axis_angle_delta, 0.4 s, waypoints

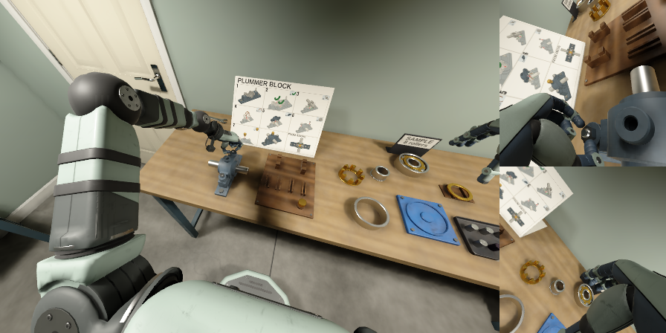R 448 -356 344, 0 0 -100, 100 0 0, 81, tips 13 -10 103, 18 89 104, 3 90 105, -11 90 102. L 583 209 77, -1 -1 -100, -63 77 0, 11, tips 14 -23 91, 14 -56 92, 5 -37 62, -8 -34 55. Base. Head 14 52. Camera 127 18 597, 60 15 -79, 25 -97 0

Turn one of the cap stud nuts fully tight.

right position: 0.0 0.0 0.0; rotation: -0.19 0.98 0.05 0.1
left position: 0.0 0.0 -0.3; rotation: 0.07 -0.19 0.98 0.8; gripper: 0.5; thumb: 0.1 -0.4 -0.1; index: 0.1 0.5 0.0; middle: 0.0 0.1 0.0; ring: 0.0 0.0 0.0
base: 0.0 0.0 0.0
